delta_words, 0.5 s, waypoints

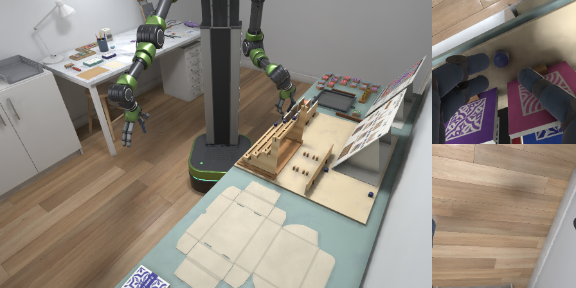R -387 777 1065, -5 98 -18, -32 -19 -93, 126, tips 0 -75 146, 12 74 147, -12 74 147. L 362 849 1377, 0 100 0, 91 0 40, 26, tips 0 22 146, 12 -21 147, -12 -21 147. Base. Camera 914, -2 61 79, 100 3 0

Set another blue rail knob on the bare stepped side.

R right 0 tipaway 0 L right 3 down 27 away 1 tipaway 0 open 3t500502500i500499500m500499500 B500500500
